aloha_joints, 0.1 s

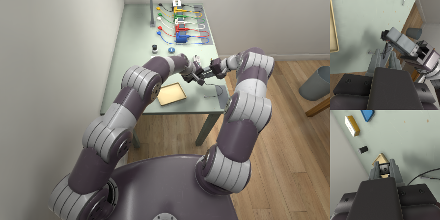R joints 33 56 20 53 -127 -67 147, 582 -337 97, 36 64 -68, -33 -59 -73, 25. L joints -40 63 1 59 45 27 16, 534 -301 130, 24 -62 -75, 11 -75 65, 24. Torso joints 600. Camera 10 -16 740, 51 -9 -86, -19 -98 0
[-0.697, 1.092, 0.017, 1.031, 0.790, 0.467, 0.273, 0.25, 0.582, 0.986, 0.344, 0.924, -2.225, -1.172, 2.562, 0.26, 0.600]

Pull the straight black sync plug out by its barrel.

[-0.697, 1.092, 0.017, 1.031, 0.790, 0.467, 0.273, 0.25, 0.582, 0.986, 0.344, 0.924, -2.225, -1.172, 2.562, 0.15, 0.600]
